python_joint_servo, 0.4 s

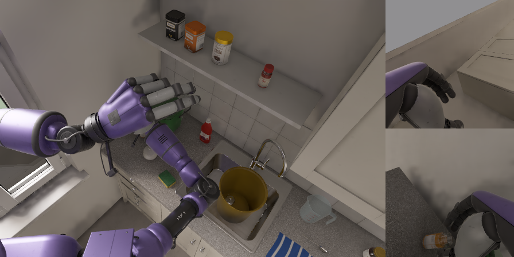R joints 55 45 -52 94 48 -58 -11, 924 -386 1014, 32 -26 -91, 71 70 5, 66, tips 26 36 218, 41 128 220, 11 128 219, -17 71 115, -37 68 104. L joints 114 -15 -78 90 -23 -33 95, 421 -575 1756, 44 -89 -9, 39 29 -88, 66, tips 26 -36 218, 41 -128 220, 11 -128 219, -17 -70 115, -38 -68 104. Torso joints 586. Camera -101 -496 2292, 61 -14 -78, -11 -99 8
right.servo_j([0.961, 0.784, -0.915, 1.635, 0.839, -1.011, -0.193])
right.gripper.move(0.066)
right.move_thumb(0.026, 0.036, 0.218)
right.move_index(0.041, 0.128, 0.220)
right.move_middle(0.011, 0.128, 0.219)
right.move_ring(-0.017, 0.071, 0.115)
right.move_little(-0.037, 0.068, 0.104)
left.servo_j([1.985, -0.264, -1.368, 1.566, -0.398, -0.572, 1.653])
left.gripper.move(0.066)
left.move_thumb(0.026, -0.036, 0.218)
left.move_index(0.041, -0.128, 0.220)
left.move_middle(0.011, -0.128, 0.219)
left.move_ring(-0.017, -0.070, 0.115)
left.move_little(-0.038, -0.068, 0.104)
torso.move(0.586)

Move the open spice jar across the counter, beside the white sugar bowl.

right.servo_j([0.923, 0.773, -0.923, 1.601, 0.792, -0.949, -0.203])
right.move_ring(-0.017, 0.070, 0.115)
right.move_little(-0.037, 0.068, 0.103)
left.move_index(0.042, -0.128, 0.219)
left.move_little(-0.037, -0.069, 0.104)
